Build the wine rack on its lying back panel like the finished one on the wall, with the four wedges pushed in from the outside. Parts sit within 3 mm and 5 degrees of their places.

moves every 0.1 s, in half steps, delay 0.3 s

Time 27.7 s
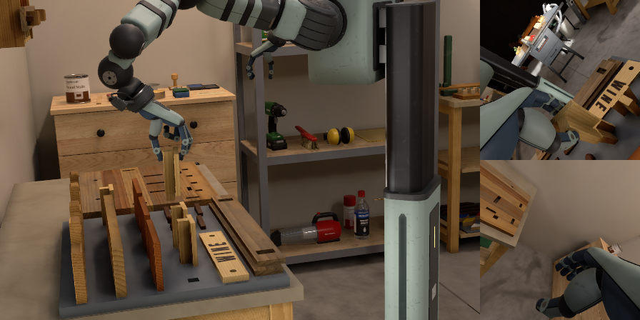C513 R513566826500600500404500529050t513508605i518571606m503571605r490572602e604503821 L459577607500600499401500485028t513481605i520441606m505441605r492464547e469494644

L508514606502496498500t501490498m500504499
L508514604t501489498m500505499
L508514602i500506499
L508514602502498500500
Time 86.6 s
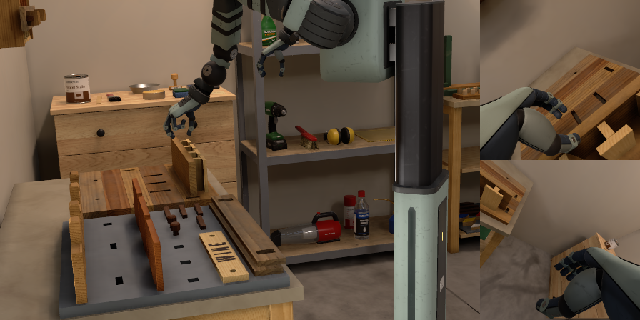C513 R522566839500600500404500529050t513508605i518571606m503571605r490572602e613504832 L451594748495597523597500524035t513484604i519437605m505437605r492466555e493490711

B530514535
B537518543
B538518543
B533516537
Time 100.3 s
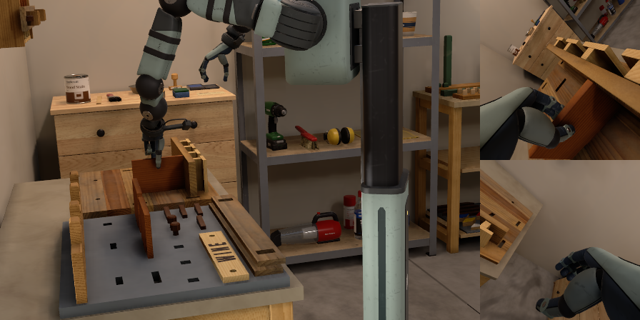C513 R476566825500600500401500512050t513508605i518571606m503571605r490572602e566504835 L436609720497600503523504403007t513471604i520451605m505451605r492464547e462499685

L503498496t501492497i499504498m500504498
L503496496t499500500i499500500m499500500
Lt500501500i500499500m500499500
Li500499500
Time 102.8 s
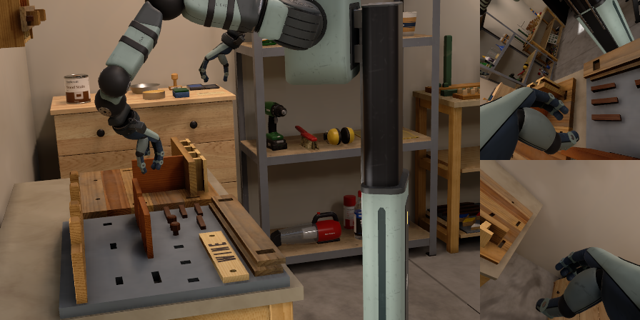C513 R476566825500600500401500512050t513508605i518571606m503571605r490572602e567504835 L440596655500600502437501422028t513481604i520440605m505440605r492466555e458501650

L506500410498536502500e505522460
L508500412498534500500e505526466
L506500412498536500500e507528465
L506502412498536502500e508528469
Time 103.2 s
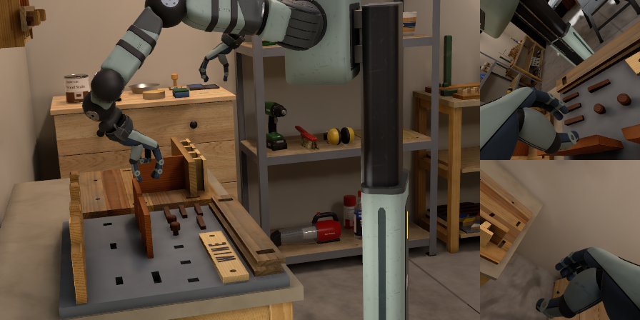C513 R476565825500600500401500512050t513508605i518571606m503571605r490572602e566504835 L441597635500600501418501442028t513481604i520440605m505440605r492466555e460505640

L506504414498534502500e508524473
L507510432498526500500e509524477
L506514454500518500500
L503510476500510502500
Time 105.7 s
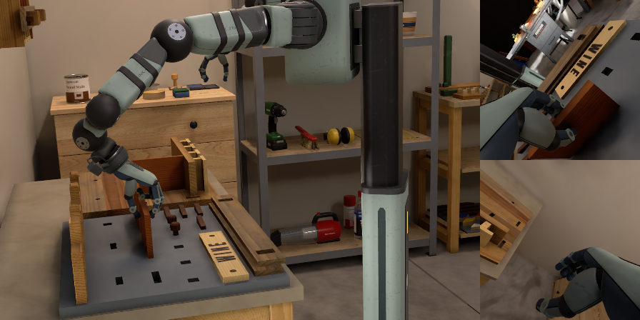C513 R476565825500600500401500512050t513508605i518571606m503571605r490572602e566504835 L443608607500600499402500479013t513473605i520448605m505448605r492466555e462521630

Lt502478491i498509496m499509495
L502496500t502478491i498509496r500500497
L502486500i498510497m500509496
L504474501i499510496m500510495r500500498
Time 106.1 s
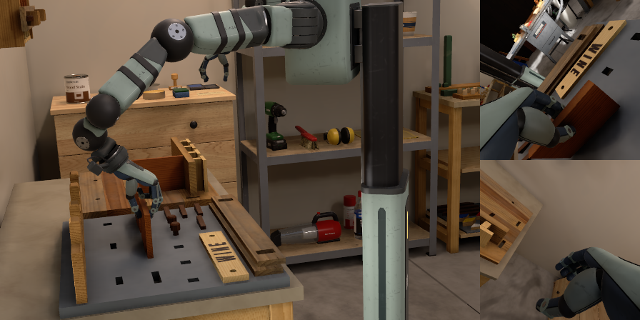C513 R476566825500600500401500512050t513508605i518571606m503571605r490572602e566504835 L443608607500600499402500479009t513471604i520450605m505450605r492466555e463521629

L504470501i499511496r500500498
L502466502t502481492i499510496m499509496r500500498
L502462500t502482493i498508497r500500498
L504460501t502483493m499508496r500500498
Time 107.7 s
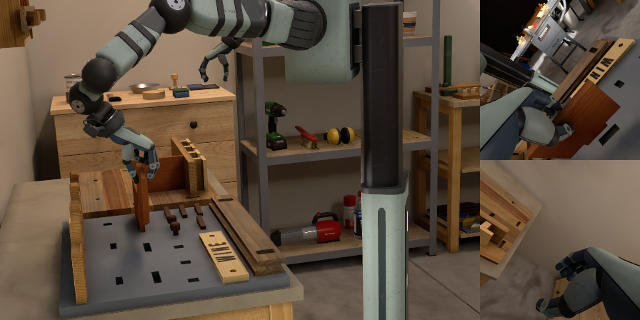C513 R475565825500600500401500512050t513508605i518571606m503571605r490572602e566504835 L442587609500600499403500477007t513470604i520450605m505450605r492464547e463504632

L492490604500466498500
L494496604502466498500
L494498602502466500500
L494498602500464500500
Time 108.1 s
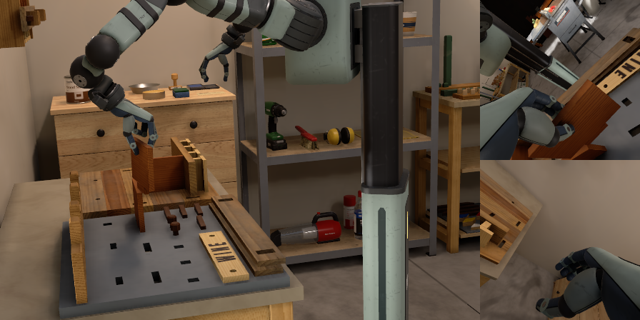C513 R476566825500600500401500512050t513508605i518571606m503571605r490572602e566503835 L441577629501600499411500455007t513470604i520450605m505450605r492464547e464489640

L494496602500464500500
L494496602502466500500
L492498602502466500500
L493498600500466500500
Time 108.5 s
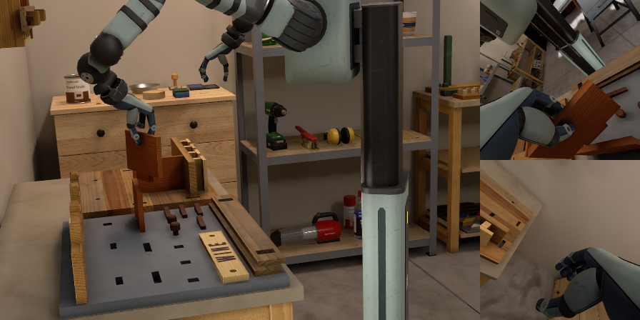C513 R476566825500600500401500512050t513508605i518571606m503571605r490572602e566503835 L438577652501600499426500433007t513470604i520450605m505450605r492464547e465484646

L492498602500466500500e503490525
L495498600502466500500
L495496600502464500500
L493498600502466500500
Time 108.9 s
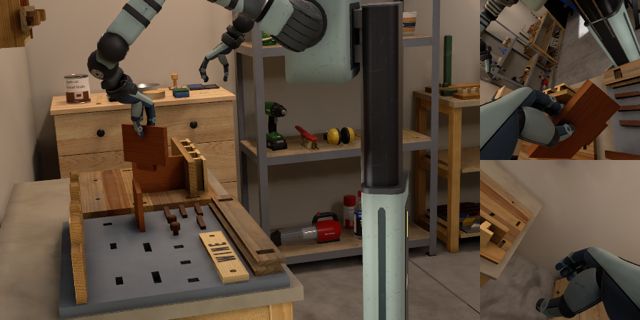C513 R476566825500600500401500512050t513508605i518571606m503571605r490572602e566504835 L436577675501600500446500416007t513470604i520450605m505450605r492464547e466481653

L492498602502466500500
L493498600500466500500
L494498602500464500500t501484494m500508496
L495500600502464500500
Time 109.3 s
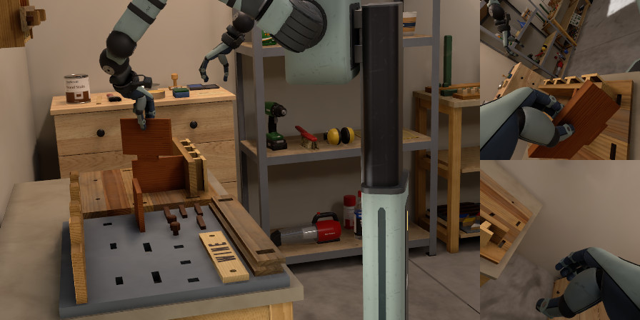C513 R476566825500600500401500512050t513508605i518571606m503571605r490572602e567504835 L434577695501600501467501405007t513470604i520450605m505450605r492464547e466480658

L493502598502466500500
L493510596500468500500
L494522590500468500500
L495538570502474500500
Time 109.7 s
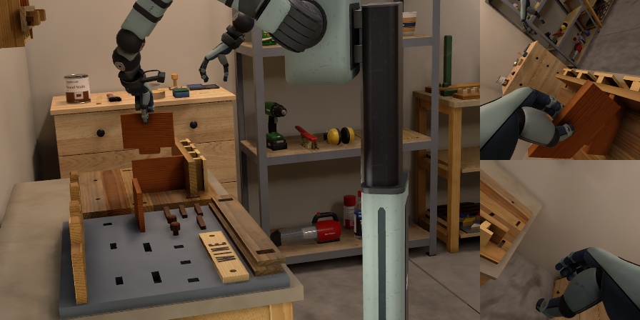C513 R476566825500600500401500512050t513508605i518571606m503571605r490572602e567504835 L432577719501600501494501400007t512470604i520450605m506450605r492464547e467479669

L497552550502482502500
L499566524500490502500
L499572506
L502566498502500500500
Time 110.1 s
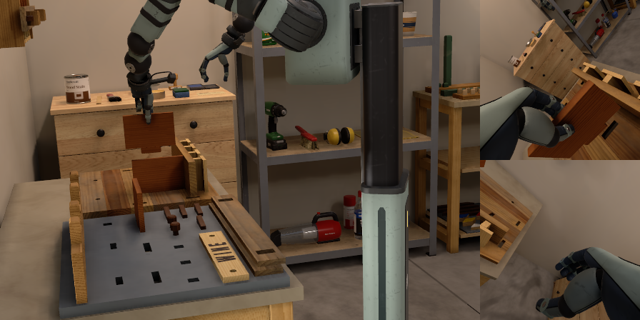C513 R476566825500600500401500512050t513508605i518571606m503571605r490572602e566504835 L430583738501600502517501401007t512470604i520451605m506450605r492464547e467484681

L503556496
L501532496
hold
hold
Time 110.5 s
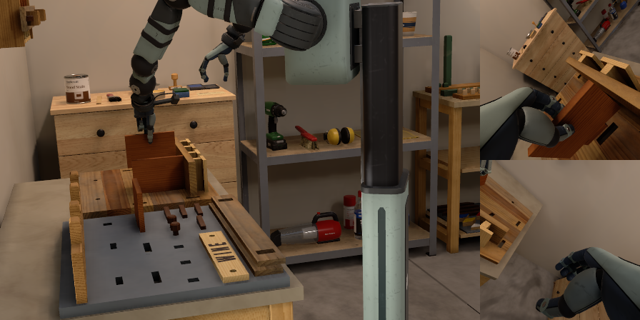C513 R476566825500600500401500512050t513508605i518571606m503571605r490572602e566504835 L430598742501600502521501402007t512470604i520451605m506450605r492464547e464496686

hold
Lt502485495
hold
L501498496
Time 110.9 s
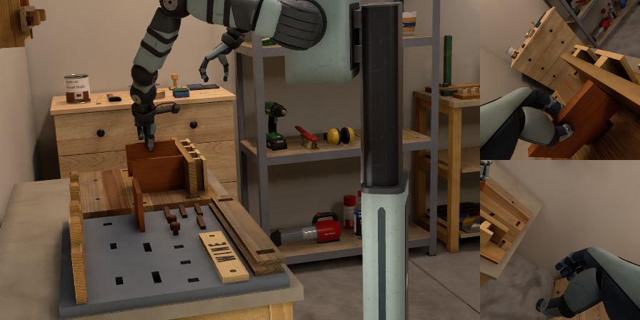C513 R476566825500600500401500512050t513508605i518571606m503571605r490572602e567504835 L429602742501600502521502402007t512470604i520451605m506450605r492464547e463500686

L501498494
hold
L501496496
hold
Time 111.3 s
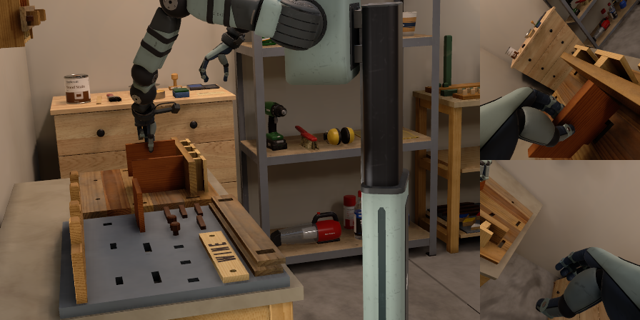C513 R476566825500600500401500512050t513508605i518571606m503571605r490572602e567504835 L429602742501600502521502402007t513470604i520451605m506450605r492464547e463500686

hold
L510504499498498502500t502486495m499507497
L518510500498496502500
L516510502
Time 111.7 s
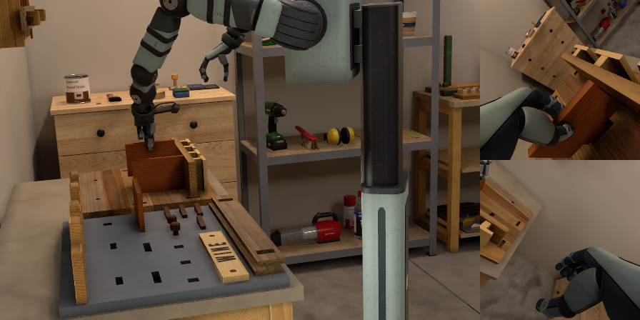C513 R476566825500600500401500512050t513508605i518571606m503571605r490572602e567504835 L429602742501600502521502402007t513470604i520451605m506450605r492464547e463500686

L508512501500498500500
L502514498
L501516496
L501520496
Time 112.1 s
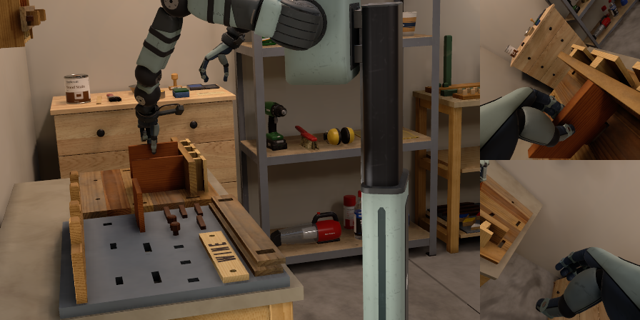C513 R476566825500600500401500512050t513508605i518571606m503571605r490572602e567504835 L432604742500600501523501403007t513470604i520451605m505450605r492464547e463500687

L503520496
L502512498
hold
hold
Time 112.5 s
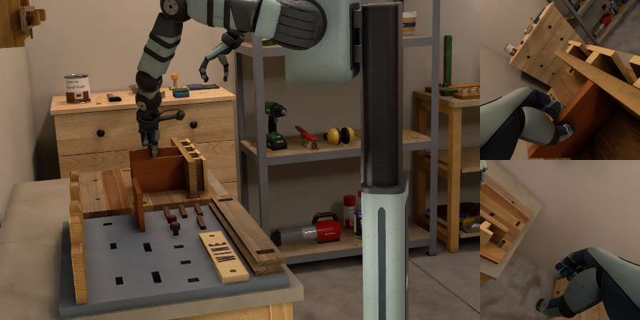C513 R476566825500600500401500512050t513508605i518571606m503571605r490572602e566504835 L432609742500600501523501403007t513470604i520451605m505450605r492464547e462504688

hold
L503500496t501489496i499506498m500506498
L503496496t500496499i500502499m500502499
Lt500501500i500499500m500499500
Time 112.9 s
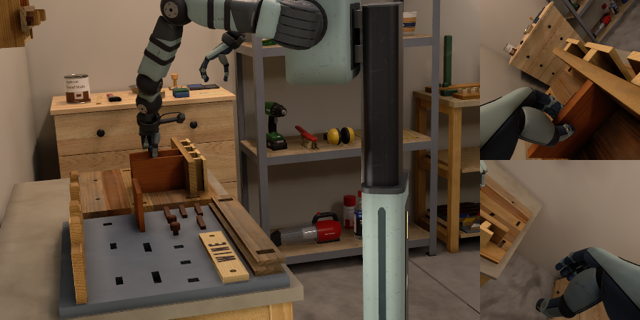C513 R476566825500600500401500512050t513508605i518571606m503571605r490572602e566504835 L431609742500600501523501403007t513470604i520451605m505451605r492464547e462504688

hold
Lt500501500i500499500m500499500
L501494496i500499500m500499500
L501472496t500503500i500497500m500497500
L501450492500502500500t500507500i500494500m500494500r500501502
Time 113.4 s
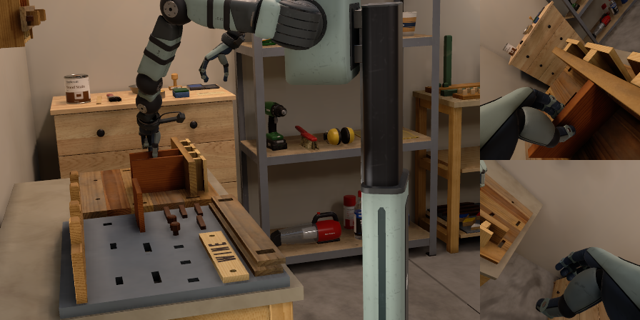C513 R476566825500600500401500512050t513508605i518571606m503571605r490572602e566504835 L432609742500600501523501403010t513472604i520449605m505449605r492464547e462504688

L502446470500514500500t500508500i500493500m500493500r500501504
L502456444500528500500r500502505
L502472428500534500500i500497500m500497500r500501505
L502486424500536500500r500501504
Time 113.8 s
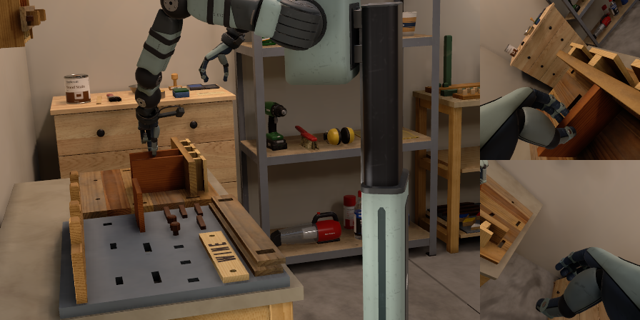C513 R476566825500600500401500512050t513508605i518571606m503571605r490572602e567504835 L431603742500600501523501403016t512475605i520446605m505446605r492464548e463499687

L500494423500536500500r500500503
L500496425500536500500
L502498426500538500500
L504500426500536500500
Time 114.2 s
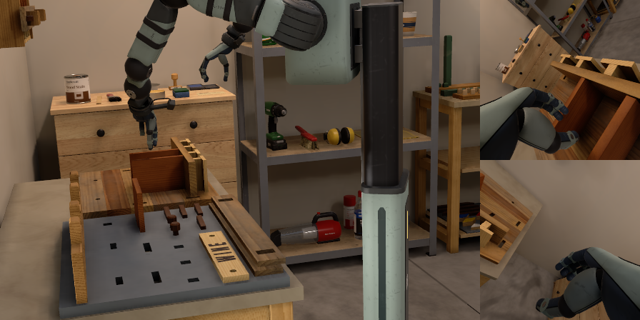C513 R476566825500600500401500512050t513508605i518571606m503571605r490572602e566504835 L432597726500600500496500400027t512481604i520441605m505441605r492466554e461494677

L502500424500536498500
L502500426500536498500
L500500423500536500500
L502500424500536500500
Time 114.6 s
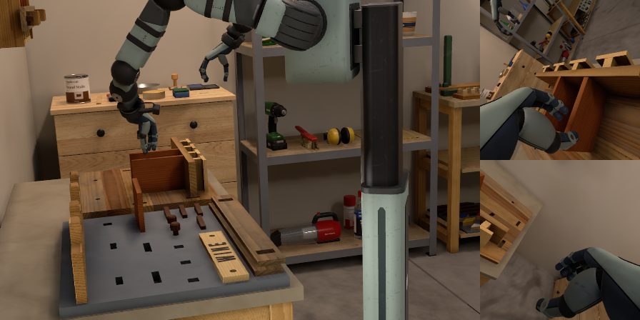C513 R476566825500600500401500512050t513508605i518571606m503571605r490572602e567504835 L432597711500600500471500404028t512481604i520441605m505441605r492466555e460495671

L502500426500536500500
L502500426498536502500
L502500426498536502500
L502498426500536500500
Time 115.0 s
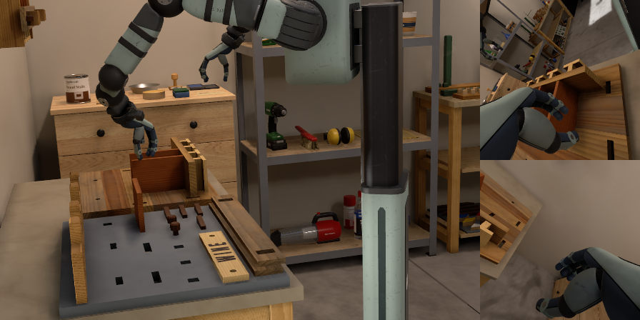C513 R476566825500600500401500512050t513508605i518571606m503571605r490572602e567504835 L432597693501600500443501418028t512481604i520441605m505441605r492466555e458500663

L502500424500536500500
L502500424500534500500
L502500426500534500500
L504502426500536500500
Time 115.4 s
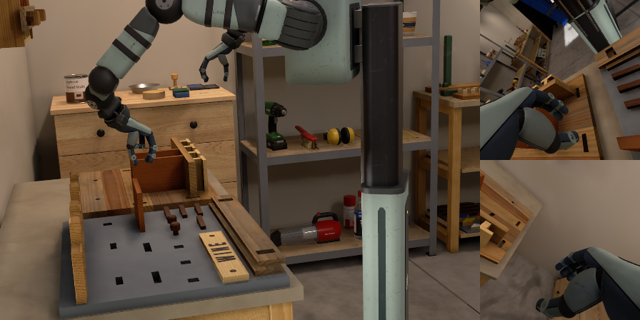C513 R476566825500600500401500512050t513508605i518571606m503571605r490572602e567504835 L432596679500600500425500434028t512481604i520441605m505441605r492466555e457502660

L504502426498536500500
L503504430498534500500
L504510444500528502500
L503514460500520502500
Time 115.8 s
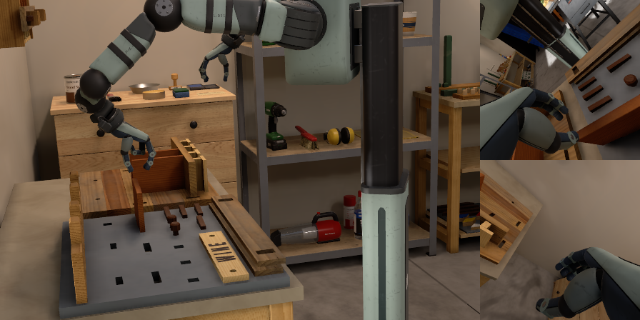C513 R476566825500600500401500512050t513508605i518571606m503571605r490572602e567504835 L433597660500600499408500460028t512481604i520441605m505441605r492466555e457508654

L503508480
L503502492500502500500
hold
hold
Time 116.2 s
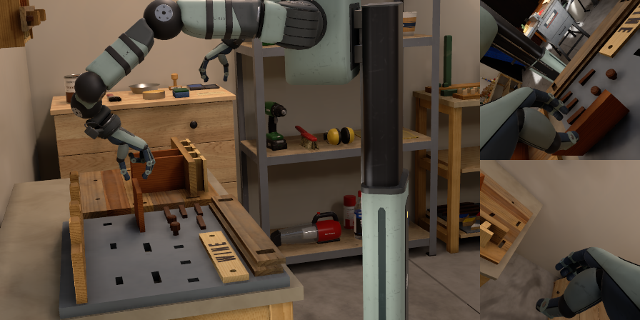C513 R476566825500600500401500512050t513508605i518571606m503571605r490572602e567504835 L433599650500600499403500478028t512481604i520441605m505441605r492466555e456511653

hold
hold
L504500501
L506500503
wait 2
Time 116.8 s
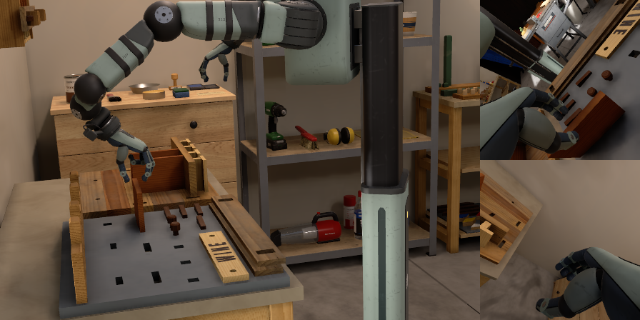C513 R476566825500600500401500512050t513508605i518571606m503571605r490572602e567504835 L433599649500600499402500478028t512481604i520441605m505441605r492466555e456512652

hold
L502516498t500499500
L502534498t501493499i500502500m500503499
L504540499t500498500i500501500m500501500
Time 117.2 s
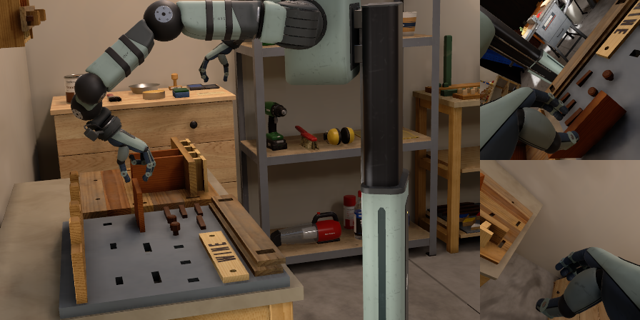C513 R476566825500600500401500512050t513508605i518571606m503571605r490572602e567504835 L433599649500600499402500478028t512481604i520441605m505441605r492466555e456511653

L502536498t500496500i500504500m500504500
L502522498t500497500i500506500m500507500
L504506499i500509500m500505500
Lt500497500i500504500m500505500
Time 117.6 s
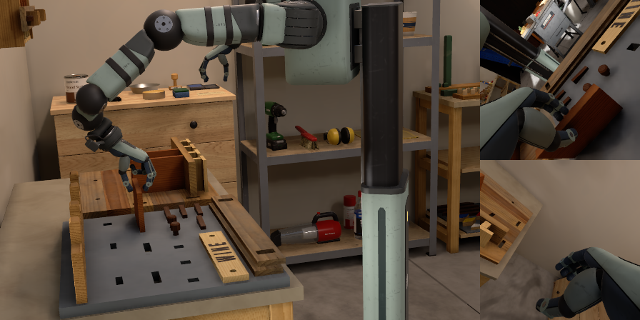C513 R476566825500600500401500512050t513508605i518571606m503571605r490572602e567504835 L433607649500600499402500479022t513477604i520442605m505442605r492466555e456518652

Lt500497500i500505500m500504500
Lt500497500
Lt500496500
Lt501491497i499504498m500503498
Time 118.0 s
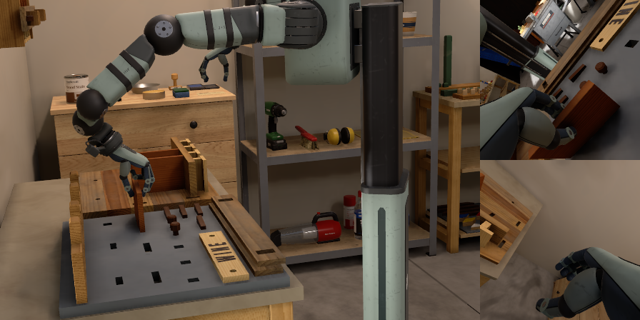C513 R476566825500600500401500512050t513508605i518571606m503571605r490572602e567504835 L433608649500600499402500478013t513474604i520449605m505449605r492466555e456519652

L502498498t502480492i498509496m499509496r500500498
L502488498t503475489i497512495m499511494
L504476499t502479491r500500497
L504468501t502479491m500511495
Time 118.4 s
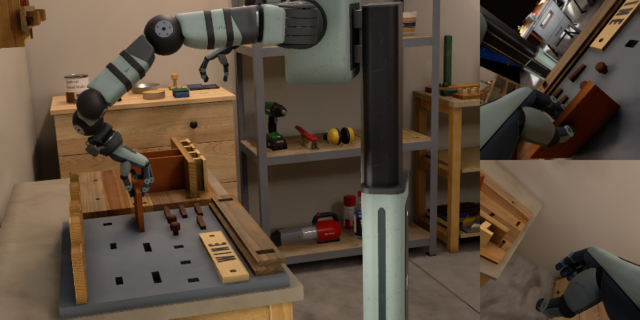C513 R476566825500600500401500512050t513508605i518571606m503571605r490572602e567504835 L433608649500600499402500478008t513472604i520451605m505451605r492466555e456519652

L504466501r500500498
L504462501t502480492m500510496r500500498
L504460499t502481493i499511496m499509496r500500498
L504474499t501483493i499510496m499508496r500500498
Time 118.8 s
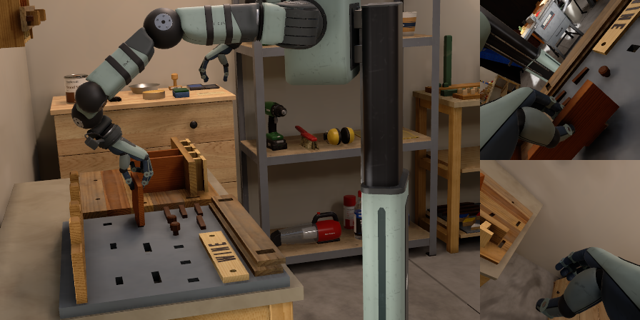C513 R476566825500600500401500512050t513508605i518571606m503571605r490572602e567504835 L433602649500600499402500478007t513471604i519451605m506452605r492466552e456514653

Lt501485494i499508497r500500498
L502498498t501486495m499507497r500499498
Lt501487495i499507497m499506497
Lr500499499
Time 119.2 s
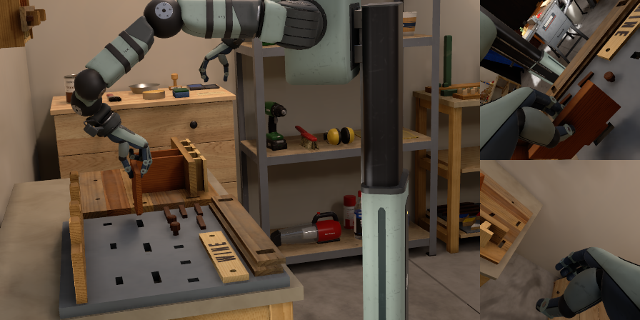C513 R476566825500600500401500512050t513508605i518571606m503571605r490572602e567504835 L433597649500600499402500478007t513471604i519452605m506452605r492466550e456510653

L504494501r500499499
L504472501t501485495m499507497
L504446503t501482493i499509497m499508496
L502426516500494500500t502481493m499509496r500499499
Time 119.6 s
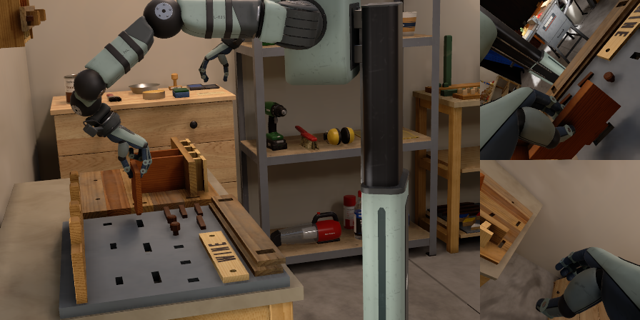C513 R476566825500600500401500512050t513508605i518571606m503571605r490572602e567504835 L433597649500600499402500478007t513471604i519452605m505452605r492465548e457509653

L501418534500486498500i498510497
L500436561500476498500
L499460583500468500500t501483493
L497480594500464500500t501484494i499509496m500508496
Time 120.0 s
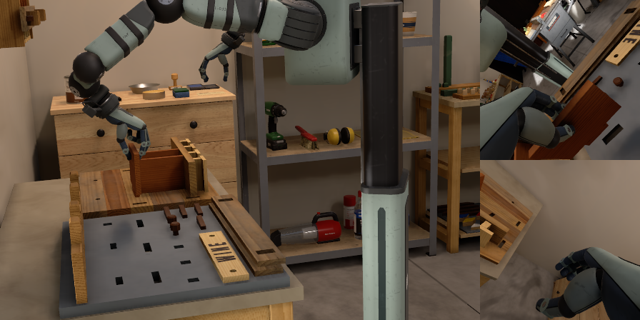C513 R476566825500600500401500512050t513508605i518571606m503571605r490572602e567504835 L433584652500600499403499475007t513471604i520452605m505452605r492464547e458501654

L495492596502462500500t501485495i499508497m500507497
L495496594502462500500t501486495e504488515
L498498593502464500500t501487495i499507497m500506497
L498498591502464500500
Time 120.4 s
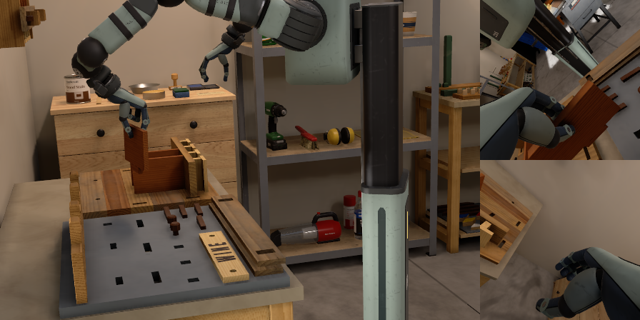C513 R476566825500600500401500512050t513508605i518571606m503571605r490572602e566504835 L431577673500600499414499449007t513471604i520452605m505452605r492464547e460492656

L496498592502462500500t501487496i499507498
L496498592500462500500t501485495m500507497
L496498592500464500500t501483494i498508497m500508496
L496498592502464500500t501484495
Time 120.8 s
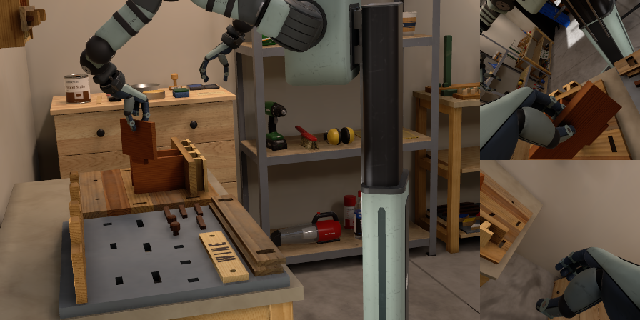C513 R476566825500600500401500512050t513508605i518571606m503571605r490572602e567504835 L430577694500600500432500426007t513472604i520452605m505452605r492464547e461489661

L498498593502462500500t501485495i499507497m499507497
L498498591502462500500t501486495
L496498590502464500500t501487495i499506498m499506497
L496498590502464500500t501487496
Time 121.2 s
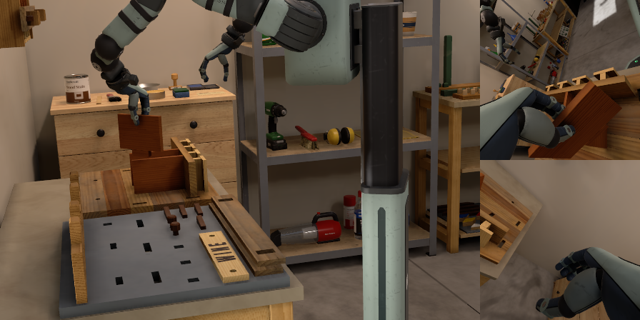C513 R476566825500600500401500512050t513508605i518571606m503571605r490572602e567504835 L428577713500600500452500412007t512471604i520452605m506452605r492464547e462489667

L496498590500464502500t501488496
L496500590500464502500t501487496
L496502590502464500500
L496508590502462500500
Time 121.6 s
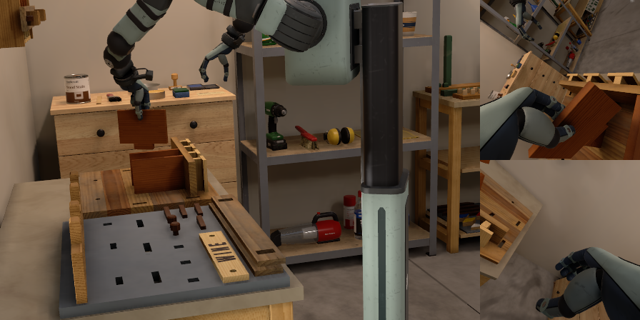C513 R476566825500600500401500512050t513508605i518571606m503571605r490572602e567504835 L426577736500600500483500402008t512472604i520452605m505451605r492464547e465488679

L496518586502464500500
L496536572502470502500
L497552552500478502500
L500566526500488500500
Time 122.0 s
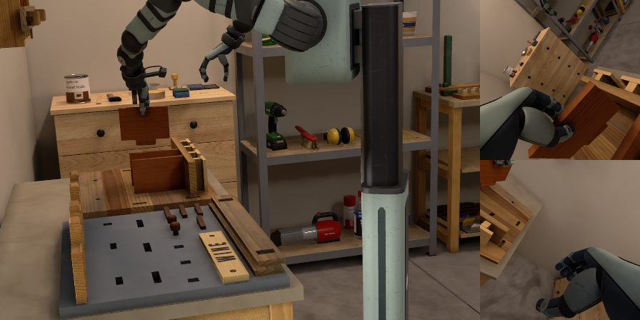C513 R476566825500600500401500512050t513508605i518571606m503571605r490572602e567504835 L425579754500600501507501400007t512472604i520452605m505451605r492464547e467490688

L501574506
L500570498
L501558496
L503532496
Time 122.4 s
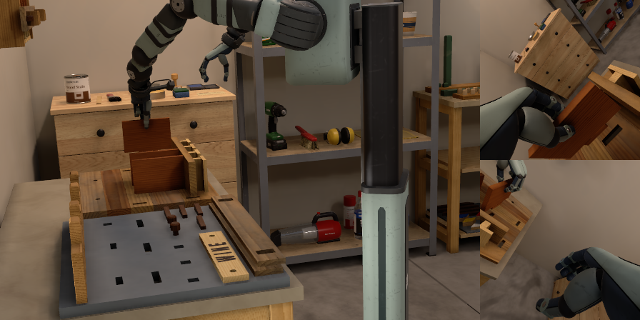C513 R476566825500600500401500512050t513508605i518571606m503571605r490572602e566504835 L424594765500600501521501402007t512472604i520452605m505451605r492464547e467505697

L502508498500498502500t502488496i499506498m500505498
hold
hold
hold
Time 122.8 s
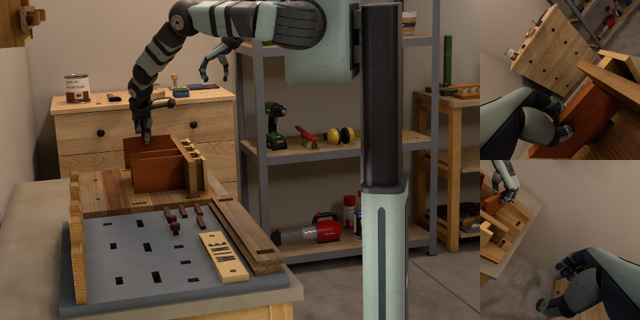C513 R476566825500600500401500512050t513508605i518571606m503571605r490572602e567504835 L424602765499600501521501402008t512472604i520452605m505451605r492464547e466512698

hold
L501498494
L501496494
hold
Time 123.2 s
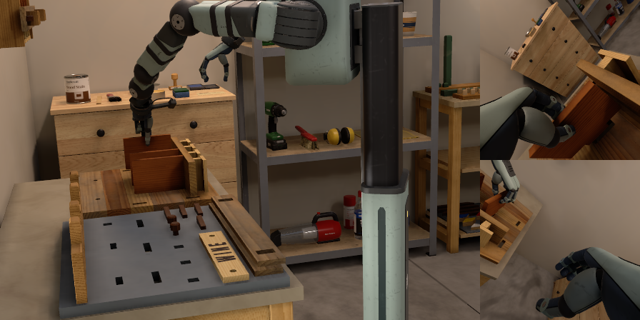C513 R476566825500600500401500512050t513508605i518571606m503571605r490572602e567504835 L424602765499600501522501402008t513472604i520452605m505451605r492464547e466512698

hold
L503498496
hold
L506500499
L514504500502498500500
